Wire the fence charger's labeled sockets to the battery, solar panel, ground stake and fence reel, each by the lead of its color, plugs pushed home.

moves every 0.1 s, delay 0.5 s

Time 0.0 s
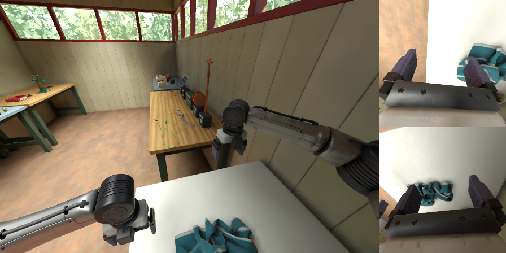C532 R538589345500600500597500525094e604555297 L460615291500600500597500525094e387578255 E485532

hold
R500498500 L500498500
R500493500e500493500 L500493500e500493500
R500486500e500485500 L500486500e500485500
R500479501e500479500 L500479500e500479500
R500475500e499477500 L500475500e500477500
R500474500e499478500 L500475500e500477500
R500478500e499480500 L500478500e500479500
R500481500e500481500 L500481500e500481500
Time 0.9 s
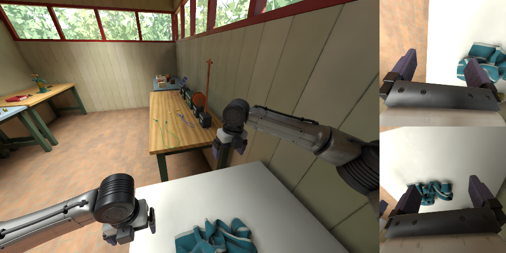C532 R538589344500600500597500525094e604556297 L460615291500600500597500525094e387579255 E485532

R500481500e500481500 L500481500e500481500
R500481500e500481500 L500481500e500482500
R500483500e500482500 L500482501e500482500
R500483500e500482500 L500482500e500482500
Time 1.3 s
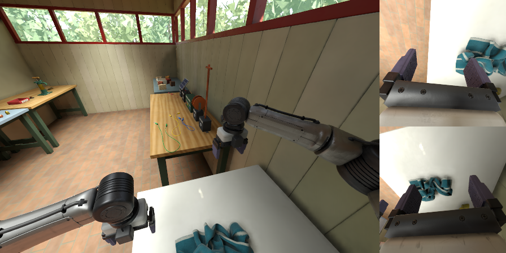C532 R538587345500600500597500525094e603554297 L460613291500600500597500525094e387577255 E485532

R500482500e500482500 L500482500e500482500
R500482500e500482500 L500482500e500482500
R500482500e500482500 L500483500e500482500
R500482500e500482500 L500483500e500482500
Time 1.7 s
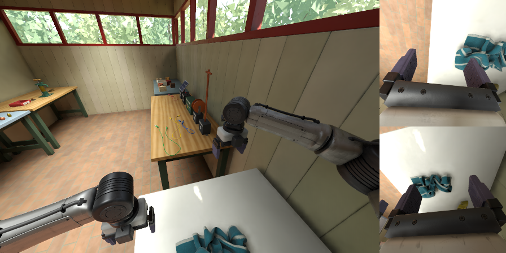C532 R538587345500600500597500525094e603554297 L460613291500600500597500525094e387577255 E485532

R500484500e500483500 L500484500e500483500
R500489500e501485501 L500488500e500486500
R500495500 Le500492500
hold
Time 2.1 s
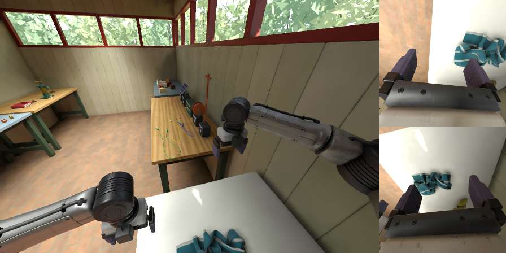C532 R538587345500600500597500525094e603554297 L460613291500600500597500525094e387577255 E485532

hold
hold
hold
R498500496501501500460 L490501498501498500460
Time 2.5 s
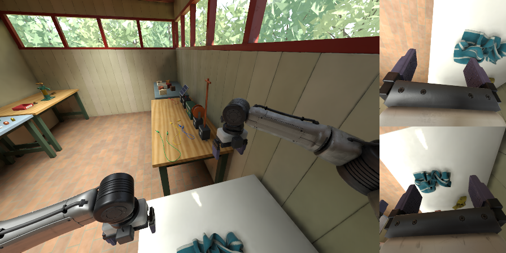C532 R538589345500600500597500525094e604555297 L460615291500600500597500525094e387578255 E485532

R495501490502502500460 L479502495501495500460
R492502484502502501460 L465504492502491501460
R490502480503503501500 L455506490503489501500
R488502475504504501500 L448507488503487501500
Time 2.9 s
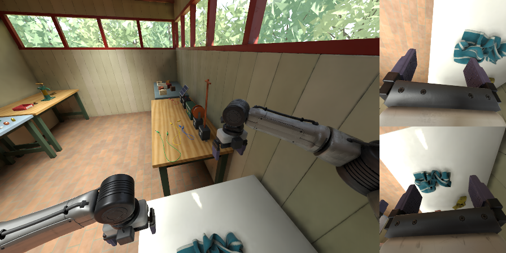C532 R538589344500600500597500525094e604555297 L460615291500600500597500525094e387578255 E485532

R485502471505505501500 L446507486503486502460
R484503469505505501500 L446507485503486502460
R484503469505505501500 L446507484503486502460
R484503468505505501460e499492498 L446507482503486503465e479498448
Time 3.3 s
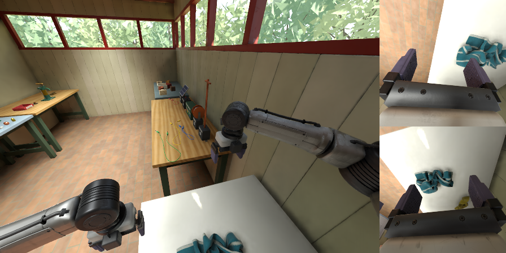C532 R535590339499600504598500522094e605555296 L447617288499600503593500536086e378580245 E485532

R484502468506505501460 L446508481503486503500
R485502468506505501460 L447508480503486503500
R485503468505505501461 L448508478503486503500
R484503469505505500500 L449508477503486503500
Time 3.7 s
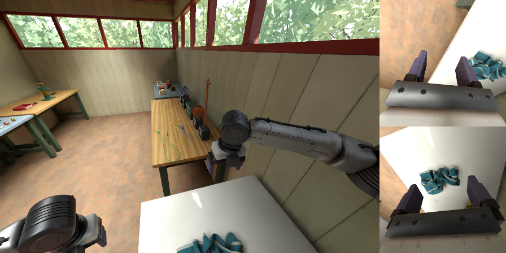C532 R529591326499599512599500514080e607554295 L424620282496600507584500554050e365581224 E485532

R484503469505505500500 L450509475502486503500
R484503468505505500500 L450509473502485503500
R485503468505505500500 L452510470502485503500
R485502468505505500500 L453510468502485504500
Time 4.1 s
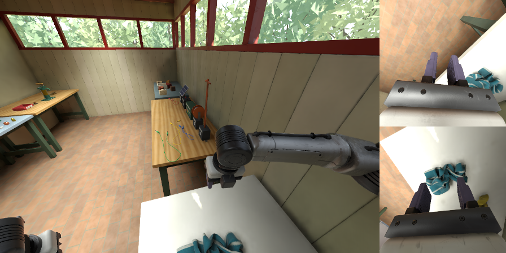C532 R522592313498598521600500507044e604551295 L401623274490599510571500570024e358581202 E485532

R485502468506505500500e472483503 L455510466502486504500
R484502469506505500500 L458510463502486504500
R484503469505505500500 L460510460501486504500
R485503468505505500500 L463511458501486504500
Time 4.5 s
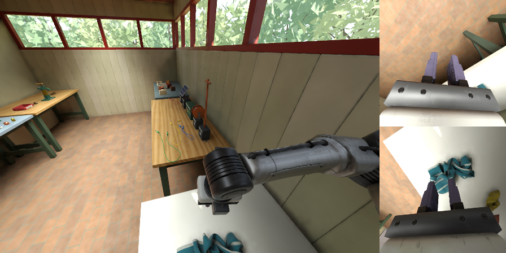C532 R516594299501596528600500499023e596547297 L380627262484598511555500584024e357580182 E485532

R485503468505505499500 L466511456501486504500
R485503469505505499500 L470512453501487504500e515494458
R486502471505505500500 L472511451501487503500e517495461
R489502474505504500500 L475511450501487503500e519494462
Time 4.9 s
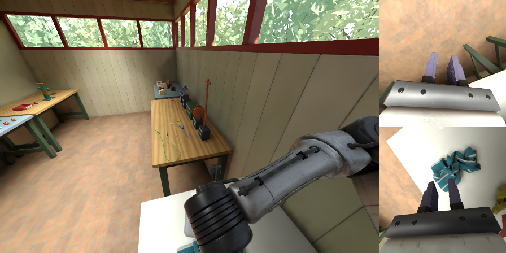C532 R509595286503593536600500492023e583540299 L362632247476597509536500593024e360577163 E485532

R490502479504504499500 L475512450500487504500
R493501485 L474512450500488504500
R495500491501502500500 L474511451500488504500
R498501495 L476511452500488503500e517495477
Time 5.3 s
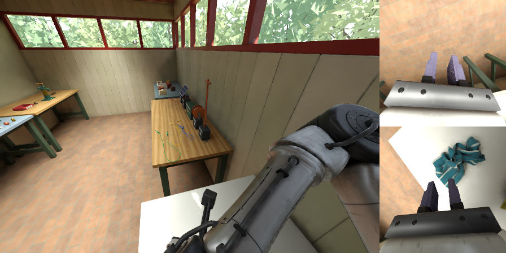C532 R502597271507589544599500484023e564534298 L347638225469595505514500599024e366575145 E485532

R499500498 L479510456500489503500e515496480
L484507467500491502500e511498486
L489505478499494502500
L494503490
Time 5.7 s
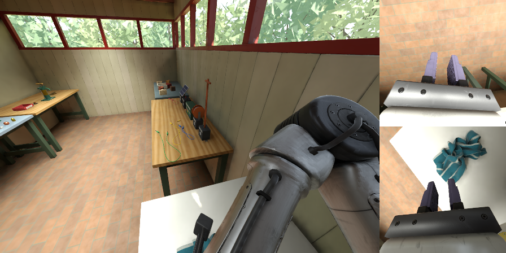C532 R499596266509588547598500480023e554530295 L337642206464593500499500600024e374570132 E485532

L498500496
L500500500500500500500
hold
hold
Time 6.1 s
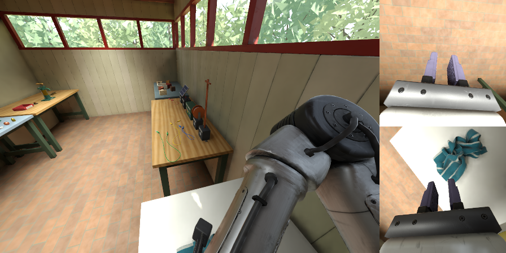C532 R499597265509588547598500480023e553530295 L330645192462592494486500599024e378569126 E485532

B501500499
B504500496
B507500493
B510500490
B513500488
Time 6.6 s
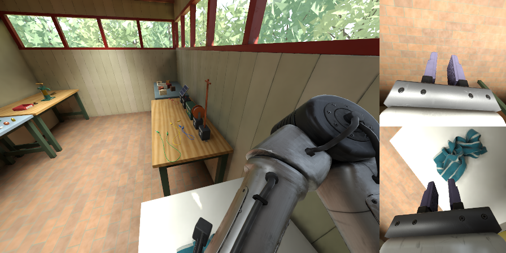C532 R499597265509588547598500480023e553530295 L330646191461592494485500599024e379569126 E485532

B516500485
B519501483
B522501480
L499499500 B525501477
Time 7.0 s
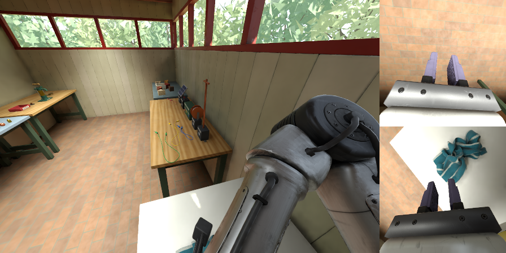C532 R499597265509588547598500480023e553530295 L330646191461592494485500599024e379569126 E485532

B529502474
B532503472
B535504470
B538505467
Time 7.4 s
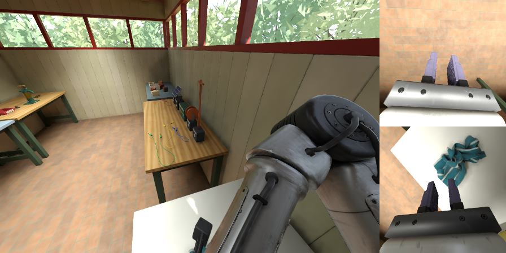C532 R499597265509588547598500480023e553530295 L330645191461592494485500599024e379569126 E485532

B541506465
B544507463
B547509461
B550512459
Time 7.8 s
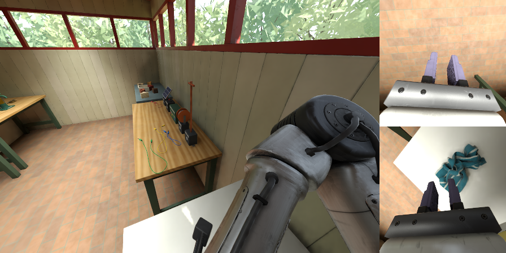C532 R499597265509588547598500480023e553530295 L330645191461592494485500599024e379569126 E485532

B553514457
B555516456
B558519454
B559522453
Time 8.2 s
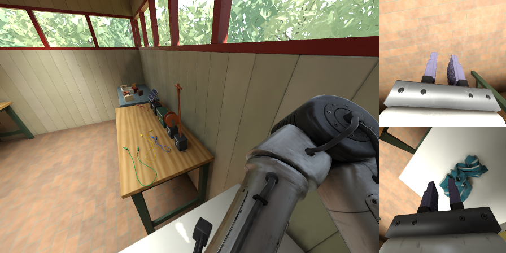C532 R499597265509588547598500480023e553530293 L330645191461592494485500599024e381569122 E485532

B561525451
B562528450
B563531449
B564535448
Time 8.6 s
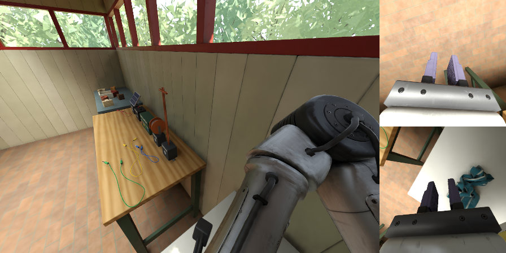C532 R499597265509588547598500480023e553530295 L330645191461592494485500599024e379569126 E485532

B564538447
B564541447
B563544446
B562547445
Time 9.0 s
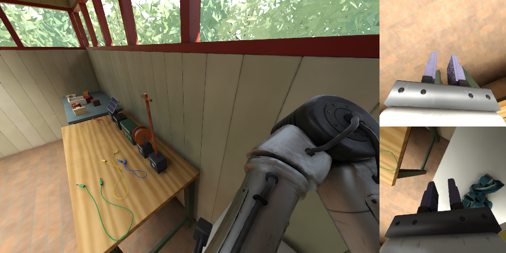C532 R499597265509588547598500480023e553530295 L330645191461592494485500599024e379569126 E485532

B560550445
B558553445
B556555446
B553556446
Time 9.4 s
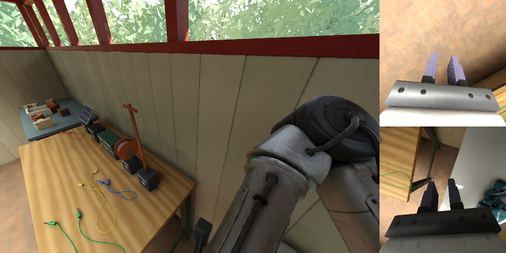C532 R499597265509588547598500480023e554530293 L330645191461592494485500599024e383569121 E485532

B551558446
B547559446
B544560447
B541559448
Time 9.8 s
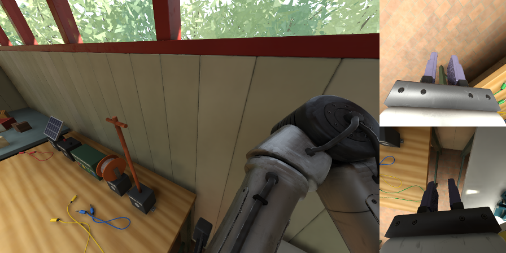C532 R499597265509588547598500480023e555530294 L330645191461592494485500599024e384569122 E485532

B537559449
B533559450
B530558451
B528557452
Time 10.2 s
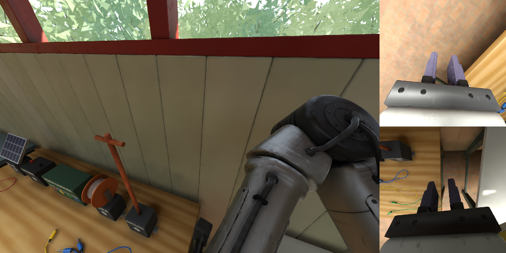C532 R499597265509588547598500480023e555530295 L330645191461592494485500599024e384569122 E485532

B524555454
B520553455
B518550457
B516548459
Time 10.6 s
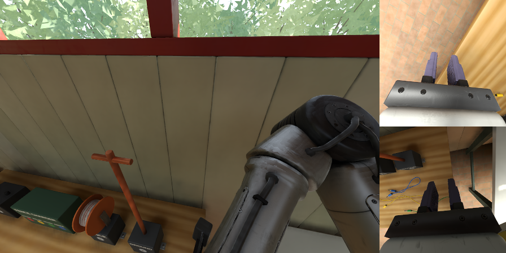C532 R499597265509588547598500480023e553530295 L330645191461592494485500599024e379569126 E485532

B513546461
B510543463
B509540465
B507537467
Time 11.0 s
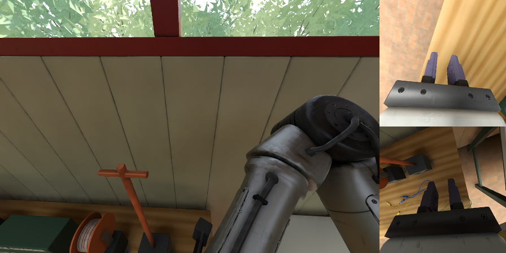C532 R499597265509588547598500480023e553530295 L330645190461592494485500599024e379569126 E485532

R500500501 B505534469
B505531471
B504528474
B502525477
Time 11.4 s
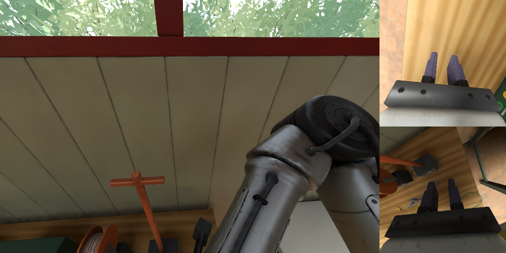C532 R499597265509588547598500480023e553530295 L330645191461592494485500599024e379569126 E485532

B501522480
B501519482
B501515484
B501512487
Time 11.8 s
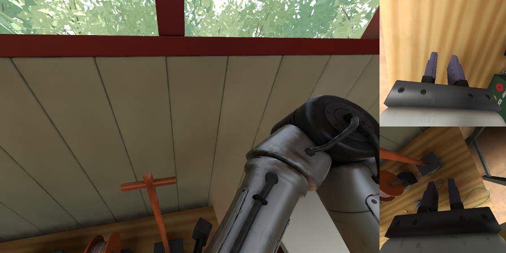C532 R499597265509588547598500480023e553530295 L330645191461592494485500599024e379569126 E485532

B500510490
B500508493
B500504496
hold
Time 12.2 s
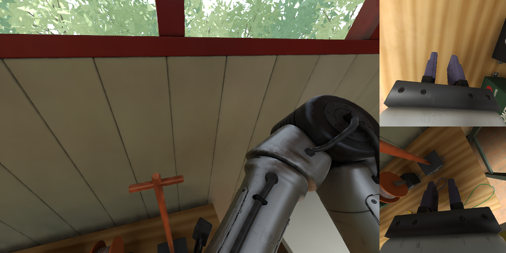C532 R499597265509588547598500480023e553530295 L329645191461592494485500599024e379569126 E485532

hold
hold
hold
hold
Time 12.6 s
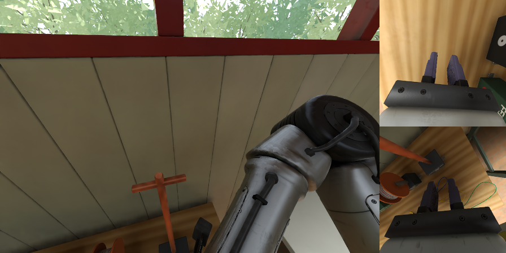C532 R499597265509588547598500480023e553530295 L329645191461592494485500599024e379569126 E485532

hold
E508503
E529509
E559519
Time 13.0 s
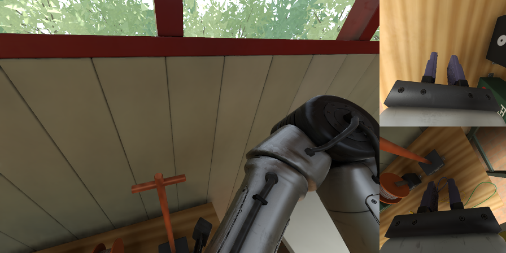C532 R499597265509588547598500480023e553530295 L330645191461592494485500599024e379569126 E485532

E592530
E621541
E643548
E656552
E657552
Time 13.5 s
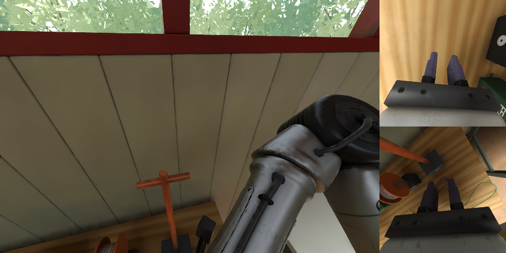C534 R503596265514588546596500471023e559530290 L327645207461592498495500600024e369568138 E491533

E648549
E629543
E602533
E567522
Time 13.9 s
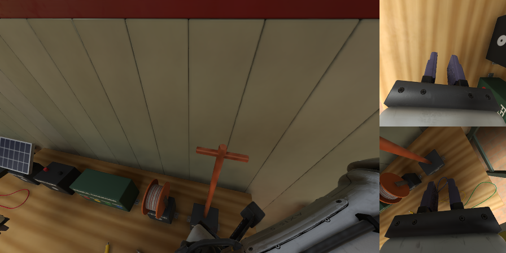C544 R521592260536588532566500425023e582526251 L341641304466592519548500588024e341565223 E523544

hold
hold
hold
hold
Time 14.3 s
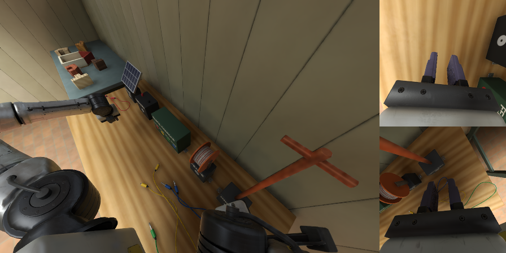C556 R534589245548588505510500400023e578522202 L413637386483592535590500543024e366561320 E558556

hold
hold
L500501501
L499503509501499500500
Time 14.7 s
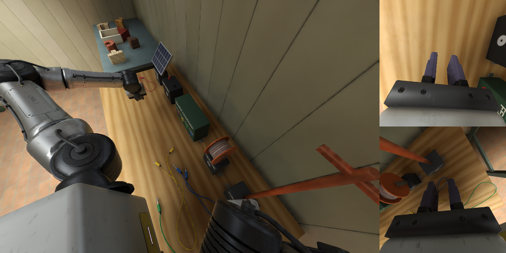C558 R535588243548588501502500400023e576522197 L426637393486592536593500536024e373561331 E563557

L498507519501497501500
L497512532502495501500
L496516542503494501500
L495517548504493501500
L494519551504493502500
L494519553504492502500
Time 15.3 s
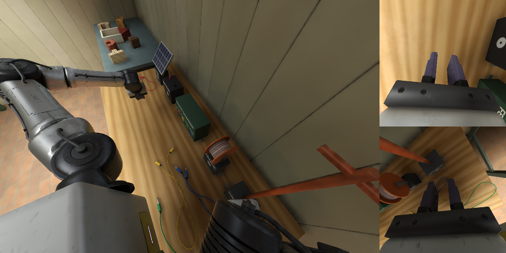C558 R535588243548588501502500400023e576522197 L425639398484592537592501538024e375561333 E563557

L494519552503492502500
L495518549503493502500
L495516544503494502500
L496512534503495501500
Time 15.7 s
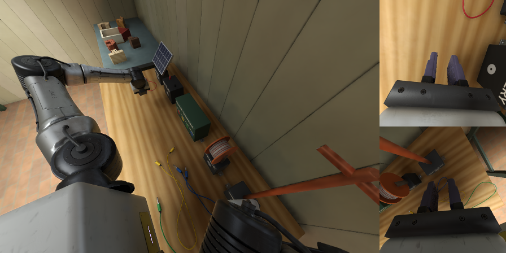C558 R535588243548588501502500400023e576522197 L423647418478589539588500547024e385565344 E563557

L497508523502497501500
L498504512
hold
L500500500501500500500
